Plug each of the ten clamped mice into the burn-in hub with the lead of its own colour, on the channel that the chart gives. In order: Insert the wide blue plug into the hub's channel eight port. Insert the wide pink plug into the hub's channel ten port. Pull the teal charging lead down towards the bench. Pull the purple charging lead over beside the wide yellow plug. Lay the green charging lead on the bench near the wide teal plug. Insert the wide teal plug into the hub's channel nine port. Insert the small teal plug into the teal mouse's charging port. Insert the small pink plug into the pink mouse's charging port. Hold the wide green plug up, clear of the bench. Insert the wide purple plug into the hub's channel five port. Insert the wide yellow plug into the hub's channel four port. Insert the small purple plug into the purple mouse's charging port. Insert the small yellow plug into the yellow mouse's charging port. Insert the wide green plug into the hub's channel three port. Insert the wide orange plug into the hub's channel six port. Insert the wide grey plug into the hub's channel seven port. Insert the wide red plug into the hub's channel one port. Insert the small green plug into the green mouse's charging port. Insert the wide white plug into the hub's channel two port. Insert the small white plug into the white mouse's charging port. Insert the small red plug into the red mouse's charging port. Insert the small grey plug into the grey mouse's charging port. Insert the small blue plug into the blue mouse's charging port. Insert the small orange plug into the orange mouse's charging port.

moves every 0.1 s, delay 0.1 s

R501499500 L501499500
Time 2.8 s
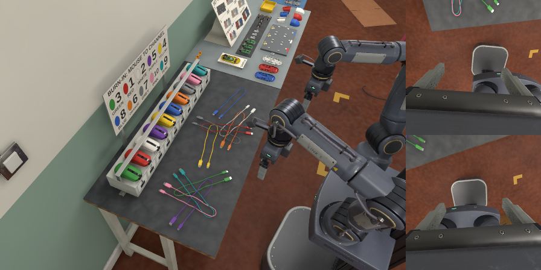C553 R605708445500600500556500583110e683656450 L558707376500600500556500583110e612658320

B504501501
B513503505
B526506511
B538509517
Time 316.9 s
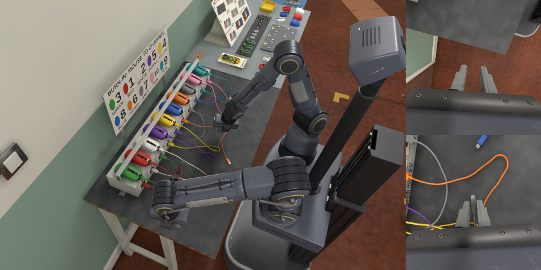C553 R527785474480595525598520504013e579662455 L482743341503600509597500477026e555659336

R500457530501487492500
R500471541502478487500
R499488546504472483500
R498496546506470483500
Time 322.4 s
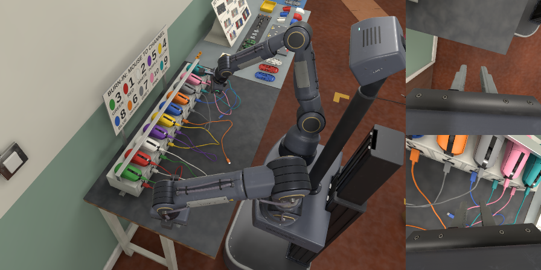C553 R518766517475593526495472596024e594665488 L482743341503600509597500477026e555659336

R526501487486460494500
R526508488487463493500
R525518488489468493500
R520527490493479495500
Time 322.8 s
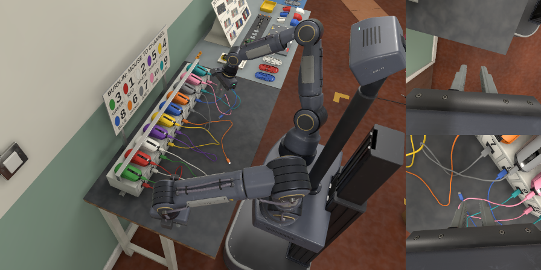C553 R528767512477597494444492583024e605667497 L482743341503600509597500477026e555659336

R514530493497489498500
R510528495499496499500
R508523497
R504514498
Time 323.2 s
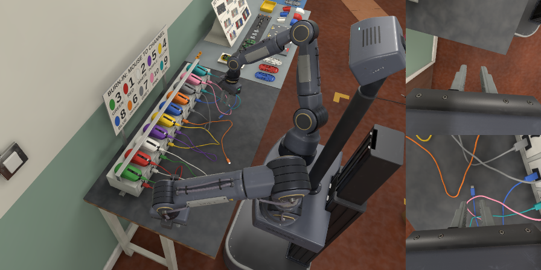C553 R534778509484597484428500570024e602672503 L482743341502600509597500477026e555659336

R502506499
hold
hold
R496506497499499501492
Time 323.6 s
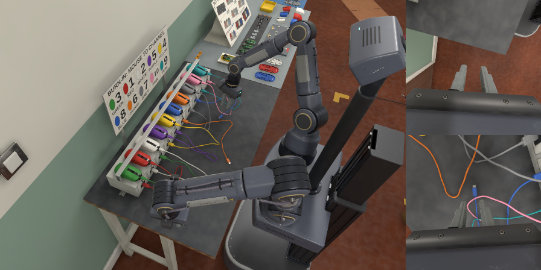C553 R535782509485597484428500570024e601673504 L482743341502600509597500477026e555659336

R491514493
R489520491499499501500
R490522492500499501500
R494522494500499501500
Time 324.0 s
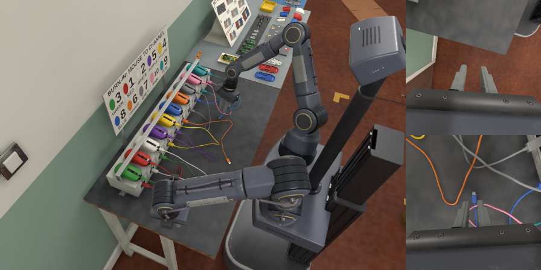C553 R532788506484597482427501569016e597676506 L482743341502600509597500477026e555659336

R496522495
R497519496
R498516498
R502510502
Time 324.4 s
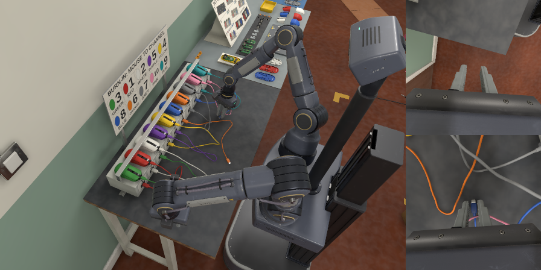C553 R530797504484597482427500568016e591681509 L482743341502600509597500477026e555659336

R507503506
R509500507
R508500506
R504500504
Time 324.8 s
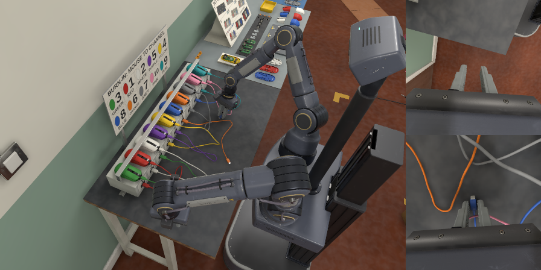C553 R532799506483597482427500568016e592682510 L482743341502600509597500477026e555659336

R502499502
hold
R501499499500500500484
hold
hold
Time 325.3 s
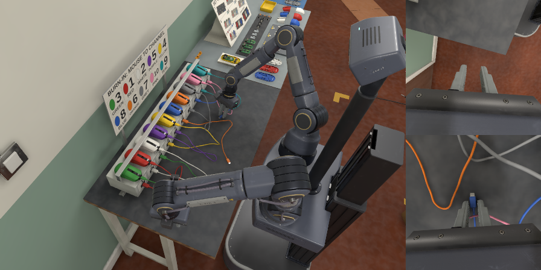C553 R532799507483597482427500568016e592682511 L482743341502600509597500477026e555659336

hold
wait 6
R500499500
hold
hold
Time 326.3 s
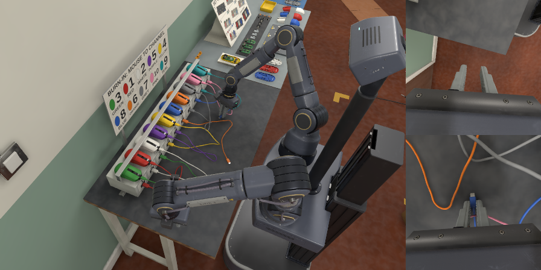C553 R532799507483597482427500568011e592682511 L482743341502600509597500477026e555659336

hold
R496491494500501500500
R491481487500505500500
R488468476500517500500
R487462469500529500500
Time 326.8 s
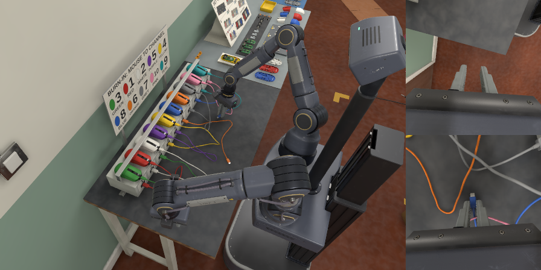C553 R530794504483597483431500572011e592680508 L482743341502600509597500477026e555659336

R481460468500536501500
R474463471500540501500
R467468475499541500500
R462473479499540500500
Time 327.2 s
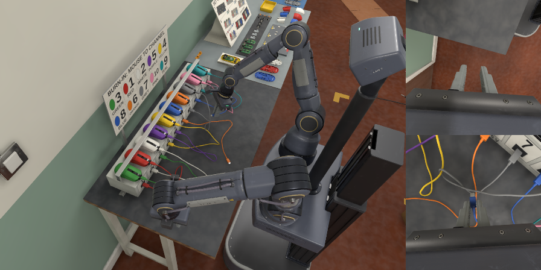C553 R521779491476597494476500597011e592668492 L482743341502600509597500477026e555659336

R455482484500540501500
R451491490500539501500
R453501498500530501500
R461508506500517501500
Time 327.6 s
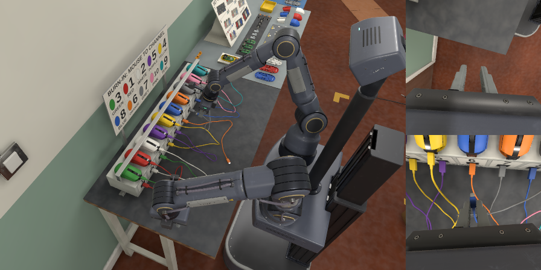C553 R502773485476597507530500596011e580666477 L482743341502600509597500477026e555659336

R472510509500507501500
R480508509
R490504505
R498501502500500500500
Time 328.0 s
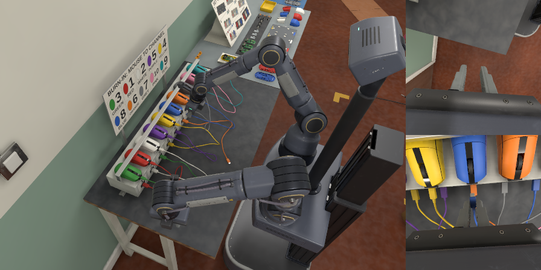C553 R491776488476597510539500592011e568673474 L482743341502600509597500477026e555659336

hold
hold
R498499502
R495499504
R494499504
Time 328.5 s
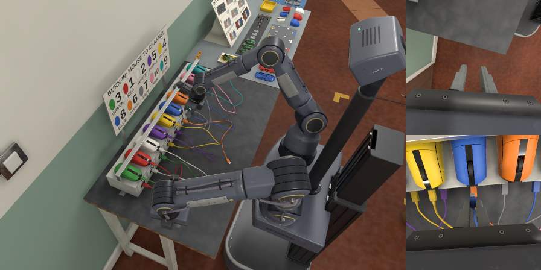C553 R490776488476597510539500592011e567674474 L482743341502600509597500477026e555659336

R495499503
R496500502
R497500502
R496499503501501501500
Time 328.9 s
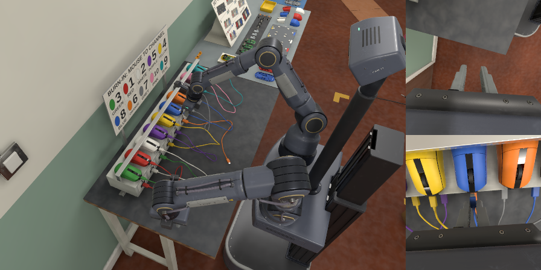C553 R488776490477597510539500592011e565675475 L482743341502600509597500477026e555659336

R495499504
R494499504
R493499504
R493499504
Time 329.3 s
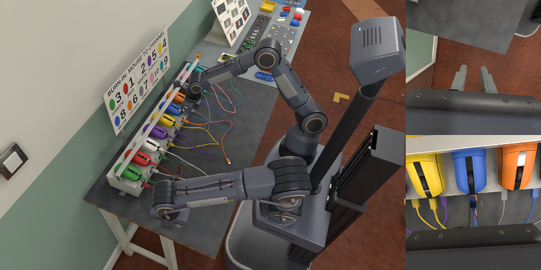C553 R487776490478597510540500592011e564676475 L482743341502600509597500477026e555659336

R493499504
R495499503
R496499503
R499499501
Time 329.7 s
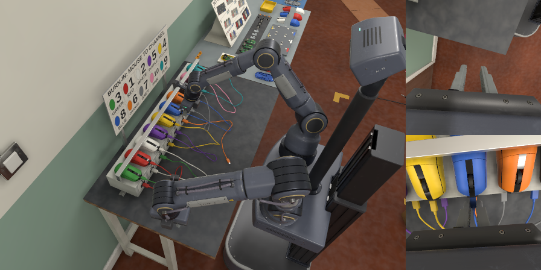C553 R486776490478597510540499592011e564677475 L482743341502600509597500477026e555659336

R503499500
R503499499
R503499499
L502499500
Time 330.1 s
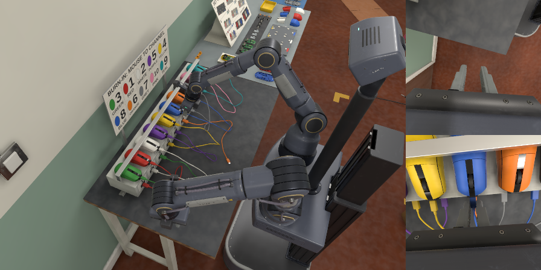C553 R486776490476596511540500592011e565676475 L482743341503600509597499477026e555659336

hold
R503499499499499500511
hold
hold
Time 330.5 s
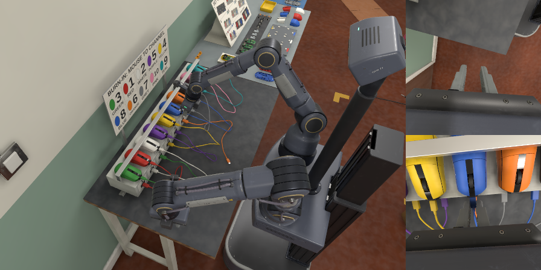C553 R486777490476596510539500592012e565675475 L482743341503600509597500477026e555659336

hold
R502498500
R508490498
R516481493500498500500
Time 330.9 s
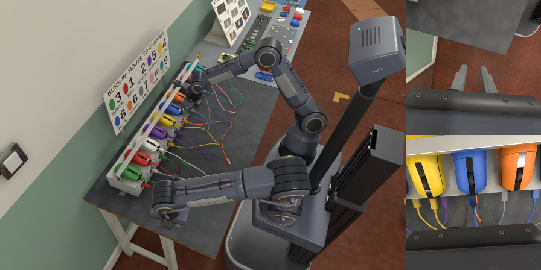C553 R487776490476597510539500592022e565675475 L482743341503600509597500477026e555659336

R526475485500488500500
R531475478500476499500
R531483475500467499500
R527493474500462499500
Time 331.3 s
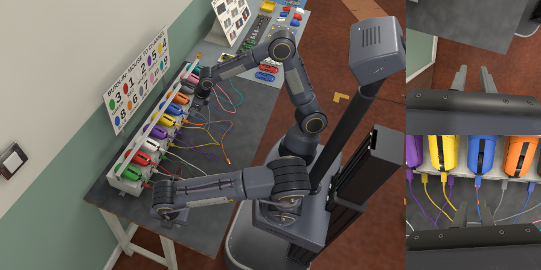C553 R497766483475597505518500598022e576668476 L482743341503600509597500477026e555659336

R524499475500460499500
R523499475500459499500
R524499475500458499500
R524499475500458499500
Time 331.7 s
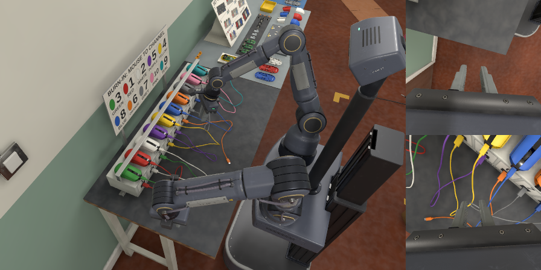C553 R507766473477597491461500592022e585666483 L482743341503600509597499477026e555659336

R523499475499459500500
R523500474499459500500
R524500474500458499500
R524499474501458499500
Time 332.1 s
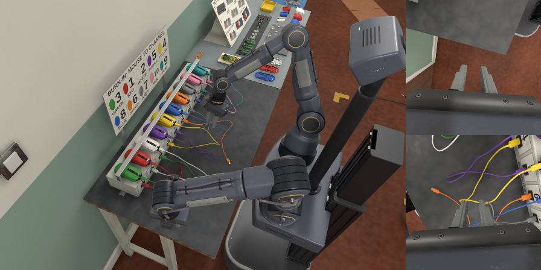C553 R517766462487597479416500555022e589667488 L482743341503600509597500477026e555659336

R524499475501459500500
R524500475500459500500
R524502474500459500500
R523506475500462500500
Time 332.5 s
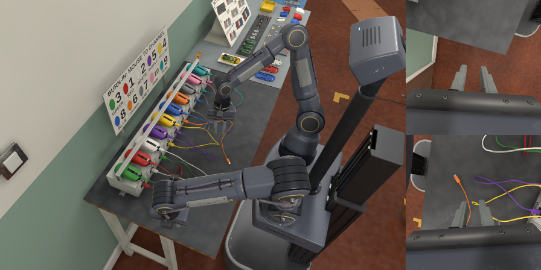C553 R526766452500597477400500500022e589668490 L482743341502600509597500477026e555659336

R521517478500470500500
R518528483500479500500
R512532488500489500500
R508531492
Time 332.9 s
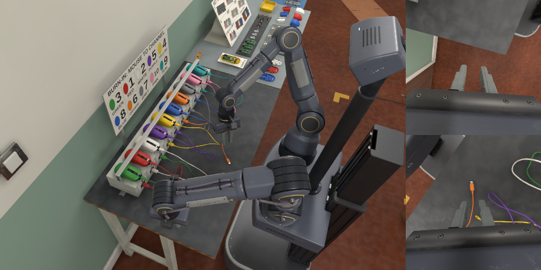C553 R534774444509597479408500461022e583671490 L482743341502600509597500477026e555659336

R506527494
R506522496
R504512498
hold
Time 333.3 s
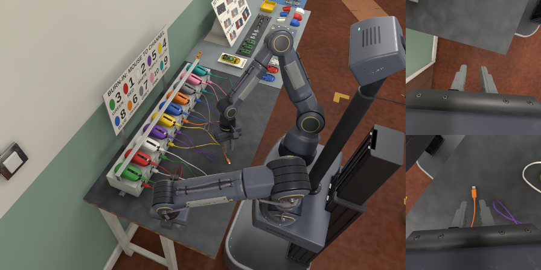C553 R536785442510597479408501460022e576674490 L482743341502600509597500477026e555659336

hold
hold
R501508499502501501500
R500518498504501502500
R501525496504501502500
